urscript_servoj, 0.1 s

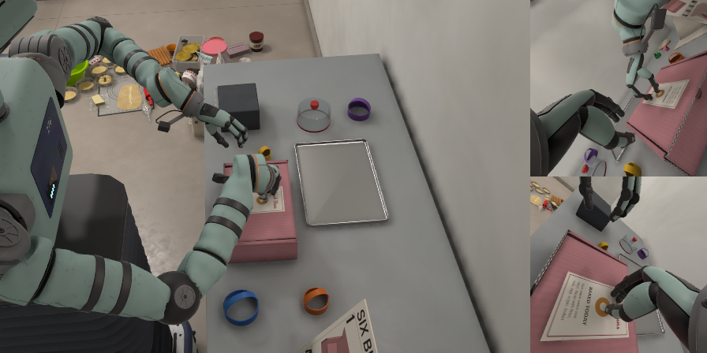R joints 56 11 -51 79 65 -74 26, 482 106 903, 1 1 -100, 52 85 1, 13, tips 12 26 105, 18 52 105, 4 51 105. L joints 10 68 -28 137 30 -52 63, 410 219 965, 38 -13 -91, -83 38 -40, 30, tips 13 -18 105, 18 -61 105, 3 -61 105. Torso joints 298. Base. Camera 427 -707 1880, 4 66 -75, 100 -8 -2
servoj([0.9817, 0.1921, -0.8843, 1.3873, 1.1352, -1.2970, 0.4535]) # right
rq_move(214) # right
set_thumb([0.012, 0.026, 0.105]) # right
set_index([0.018, 0.052, 0.105]) # right
set_middle([0.004, 0.051, 0.105]) # right
servoj([0.1676, 1.1848, -0.4819, 2.3894, 0.5237, -0.9033, 1.0927]) # left
rq_move(159) # left
set_thumb([0.013, -0.018, 0.105]) # left
set_index([0.018, -0.061, 0.105]) # left
set_middle([0.003, -0.061, 0.105]) # left
set_torso([0.298])
set_base([0.000, 0.000, 0.0000])

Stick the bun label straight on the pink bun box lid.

servoj([0.9738, 0.1907, -0.8884, 1.3756, 1.1294, -1.2848, 0.4425]) # right
rq_move(218) # right
set_thumb([0.014, 0.027, 0.105]) # right
set_middle([0.003, 0.053, 0.106]) # right
servoj([0.3155, 1.4327, -0.5594, 2.2903, 0.8390, -0.6762, 0.8970]) # left
rq_move(144) # left
set_thumb([0.012, -0.016, 0.105]) # left
set_index([0.018, -0.063, 0.105]) # left
set_middle([0.003, -0.063, 0.105]) # left
